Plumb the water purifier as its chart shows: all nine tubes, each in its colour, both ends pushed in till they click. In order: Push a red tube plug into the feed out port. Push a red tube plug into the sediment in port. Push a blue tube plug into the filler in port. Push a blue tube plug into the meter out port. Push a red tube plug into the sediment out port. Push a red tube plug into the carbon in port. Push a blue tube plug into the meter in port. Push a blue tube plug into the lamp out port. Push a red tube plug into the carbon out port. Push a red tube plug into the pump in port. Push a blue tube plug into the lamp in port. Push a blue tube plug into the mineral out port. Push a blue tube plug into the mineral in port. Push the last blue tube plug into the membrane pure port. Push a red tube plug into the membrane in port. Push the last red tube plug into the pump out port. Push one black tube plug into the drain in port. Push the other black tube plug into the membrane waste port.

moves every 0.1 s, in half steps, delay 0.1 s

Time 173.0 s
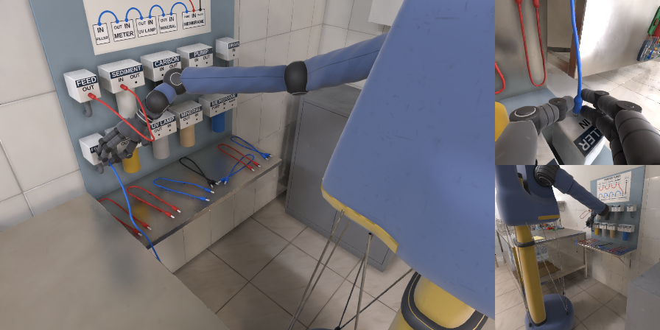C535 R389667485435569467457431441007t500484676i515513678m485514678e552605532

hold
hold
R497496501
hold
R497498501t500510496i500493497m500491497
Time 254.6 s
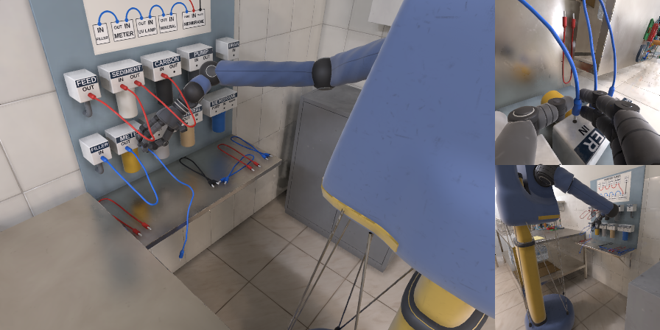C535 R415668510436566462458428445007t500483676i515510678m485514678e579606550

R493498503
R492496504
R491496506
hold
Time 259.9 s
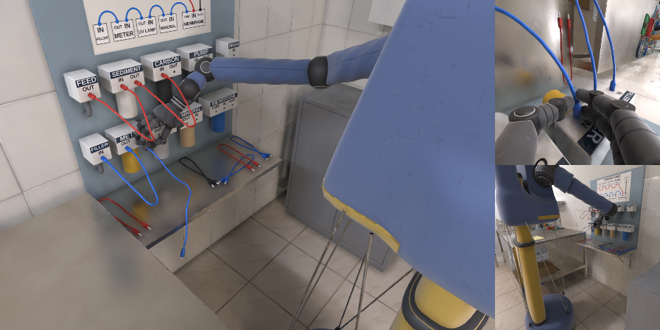C535 R413667512439568459452427452004t500484676i515505677m485515678e574604548

R502498497t500514494
R503498495t500509496i500497497m500492497
Rt500499499i500509500m500502499
Rt500492501i500517501m500508500
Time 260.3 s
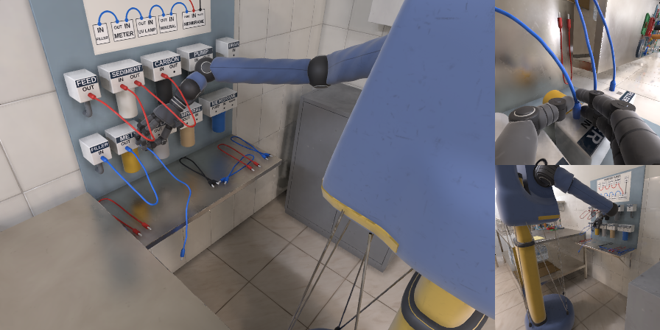C535 R413667512438568460452427452005t500484676i515507677m485515678e575604549

Rt500490501i500517501m500509500
hold
Rt500497500i500505500m500503500
Ri500501500
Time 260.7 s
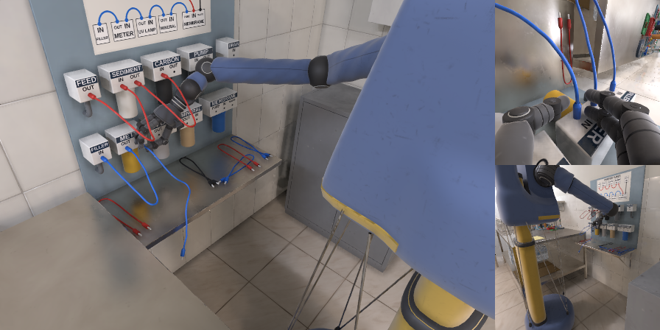C535 R414667512438568460452427452028t500474677i515524678m485524678e576604549

hold
hold
R511490498t500499500m500501500
R527482499497502501500t500498500i500502500m500502500
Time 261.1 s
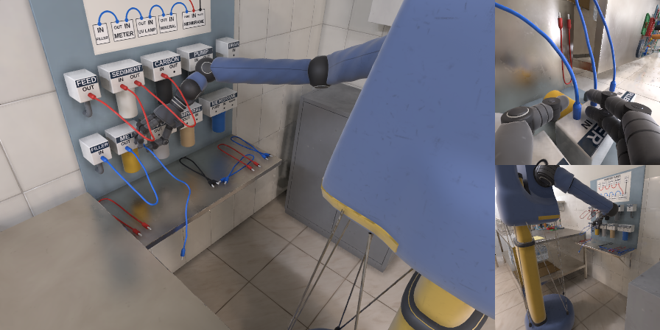C535 R414667511438568460452427452027t500474677i515525678m485524678e575604549

R554480495488508499500
R578486488475512498500t500497500i500503500m500503500
R599498478459520496500
R612510470447526496500t500497500i500502500m500503500e638578492
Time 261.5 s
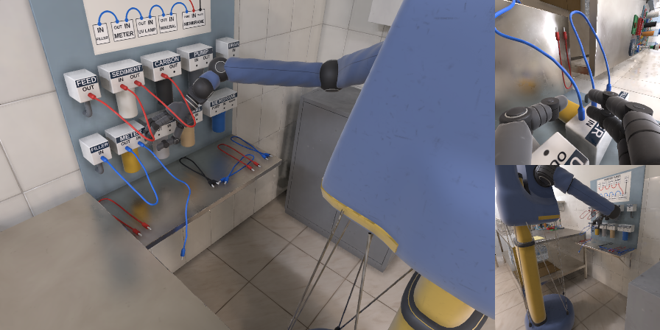C535 R429664510435562455447421469033t500471677i515527678m485527678e594612552

R622522462437532496500e656562497
R624526459433534496500t500498500i500502500m500502500e667532506
R627530455428534495500e666514508
R625532451427534497500t500498500i500502500m500502500e660506502
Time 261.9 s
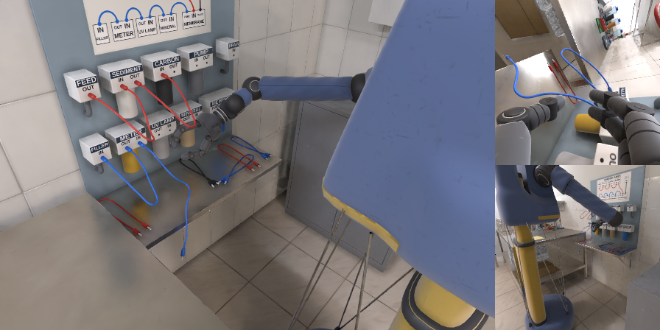C535 R451668503427545449441420513037t500469677i515529678m485529678e618620553

R607538452432532497500m500501500e635516485
R585544453439530497500e610542458
R562556450445528496500
R542572444446528497500
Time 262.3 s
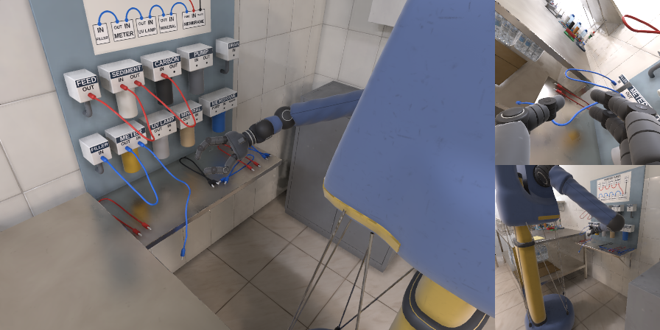C535 R472675494416525451447439559040t500468677i515530678m485531678e647623550

R525586437445528496500
R513604431443530495500
R503612427441530494500e518602373
R501620423441532494500e510600360
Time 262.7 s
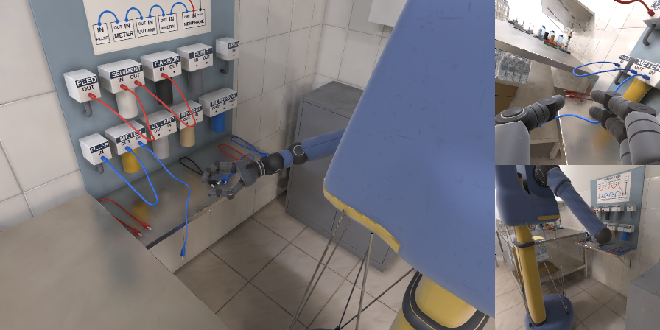C535 R476694482408512462460471587041t500468677i515531678m485531678e657642530

R501618423441532494500
R497618426442530492500
R490620428442530492500
R478618437448526494500e464566350
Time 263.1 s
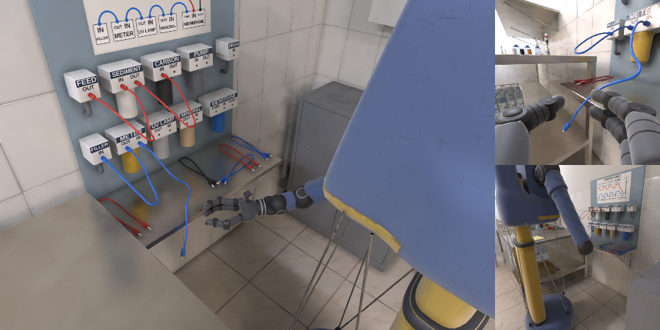C535 R476721465402503480481518597041t500468677i515531678m485531678e657665492

R466614446454522493500e444552368
R458604459460518495500e432540389
R460588466469514496500e433530409
R470562477479510495500e448518438
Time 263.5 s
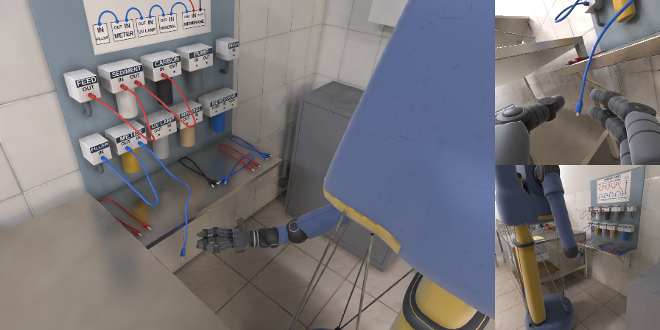C535 R468743457400502492493545589041t500468677i515531678m485531678e644674469

R481536485488506497500e467510463
R492516494494504498500e485504483
hold
hold
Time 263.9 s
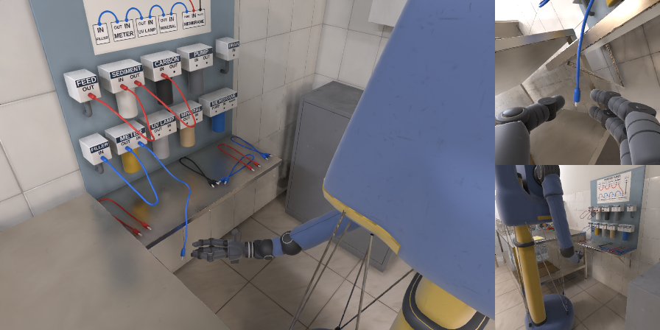C535 R466748455400502495496551586041t500468677i515531678m485531678e640676464

R498498499t500501500i500499500m500499500
R492498497501500498500
R485498497t500504500i500496500m500496500
R473498497501500498500t500503499i500498499m500498499
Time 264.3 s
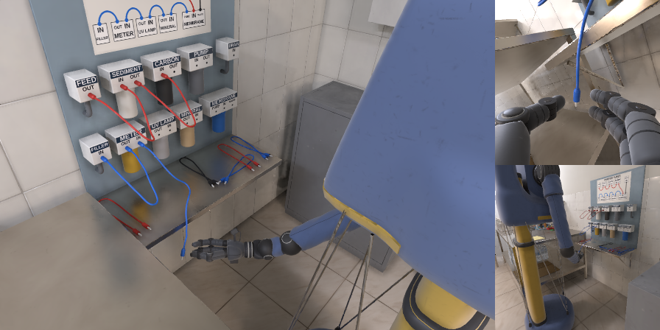C535 R465748455400503495497551586039t500468677i515530678m485530678e639676464

R463498497501498498500t500506499i500495499m500496499
R462496496501498498500t500501500i500499500m500499500
R466498496t500502500i500498500m500498500
R475498498501500498500t500502501i500498501m500498501
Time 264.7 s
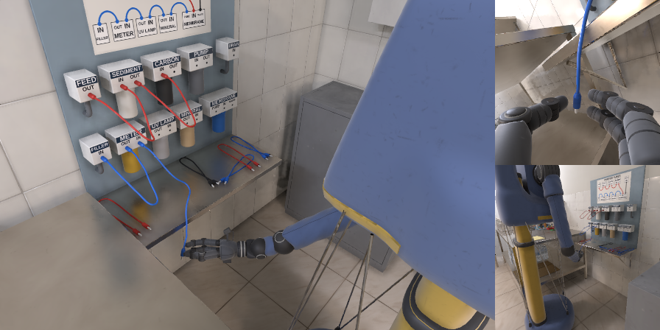C535 R458748455400503494496550586031t500473676i515526678m485527678e633676463

R484498499t500504500i500496500m500496500
R492498497t500504500i500495500m500496500
R498498496t500505500i500495500m500495500
Rt500504500i500495500m500495500
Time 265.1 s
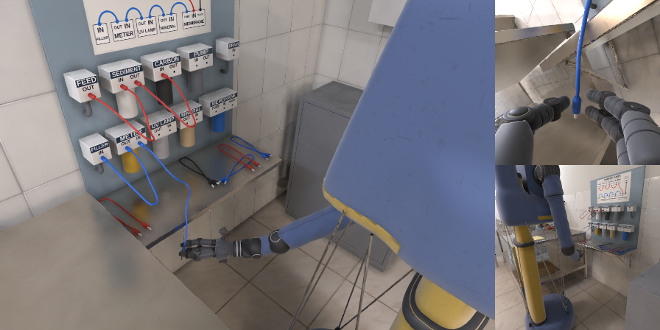C535 R455748455400504494497550586022t500477676i515521678m485522678e630676463

Rt500504500i500495500m500496500
Rt500504500i500495500m500495500
Rt500504500i500495500m500495500
Rt500504500i500495500m500495500
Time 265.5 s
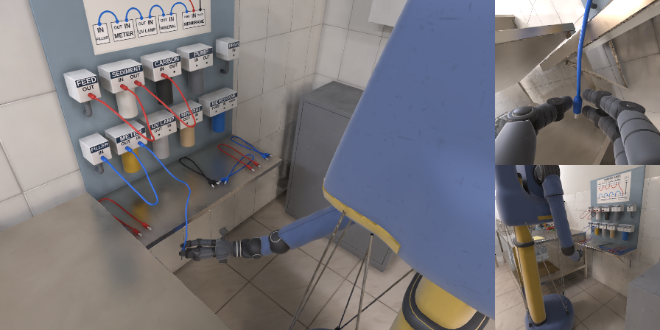C535 R455748455400504494497550586013t500482676i515516678m485518678e630676463

Rt500499500i500495500m500499500
Rt500501500i500499500m500499500
R501496498t500506498i500497498m500496498
R506486502509496501500t500512496i500494497m500492497
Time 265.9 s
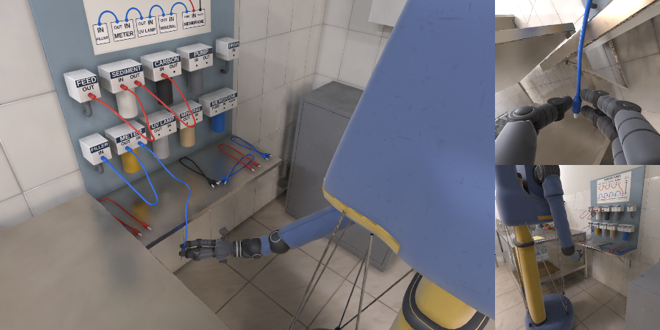C535 R455748455400504494497550586010t500482677i515514678m485516678e630676463

R515472506519490501500t500517493i500488495m500487495
R532448514535480502500e543478597
R543428519547472502500e556466627
R551410527558466503500e569460624
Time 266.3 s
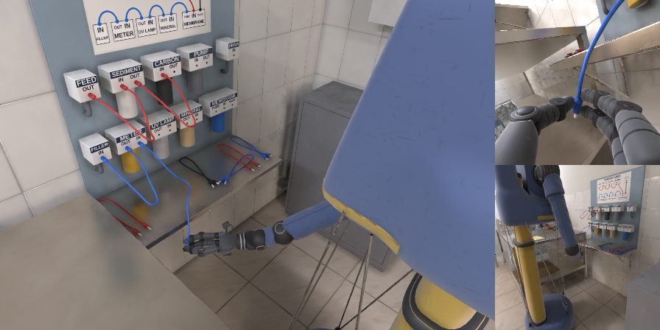C535 R461738457402506483485529594007t500485676i515513678m485515678e638672480

R554400527564462505500e565452621
R544394535569458505500e546432647
R529392546572456505500e516416665
R508394563572456505500e494422641
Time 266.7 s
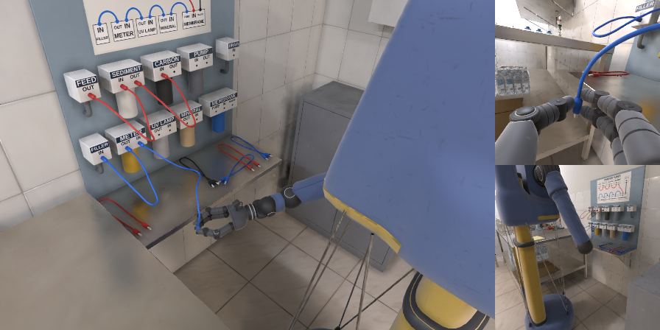C535 R469720463408515465463489592007t500485676i515513678m485515678e648664499

R492396572570454504500e476438604
R479396578568454503500e455452578
R473392583571454502500e436458566
R472392585571454502500e418460558
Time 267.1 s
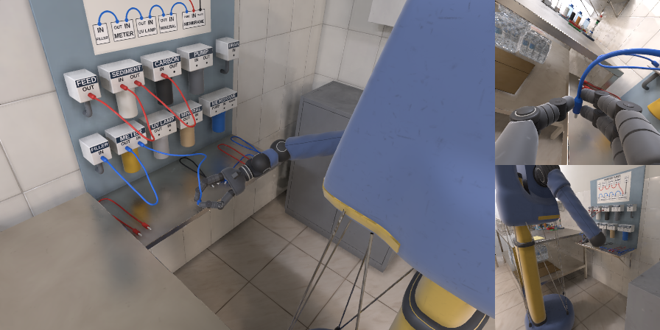C535 R468700478420534450440448561007t500485676i515513678m485515678e645651521

R470396584569454501500e404460553
R467406577565458500500e399442567
R463416569560462500500e401420583
R456430565556464499500
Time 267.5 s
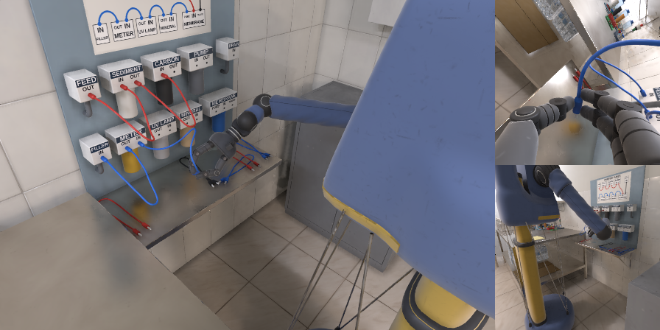C535 R461680497436559452430429505007t500485676i515513678m485515678e624638537

R445438564553466500500
R433450563553468500500
R419458566555466501500
R412466566554468498500
